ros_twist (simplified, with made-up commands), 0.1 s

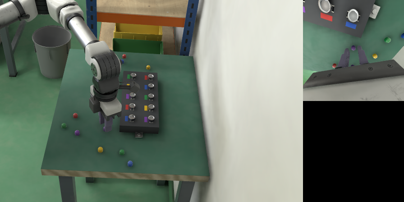R 684 -129 829, -1 0 -100, 31 -95 0, 26. Camera 577 -927 1701, 21 69 -69, 97 -22 8

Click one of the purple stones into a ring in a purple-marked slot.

twist: {linear: {x: 0.001, y: 0.000, z: -0.032}, angular: {x: 0.00, y: 0.00, z: 0.00}}
gripper: {position: 0.026}
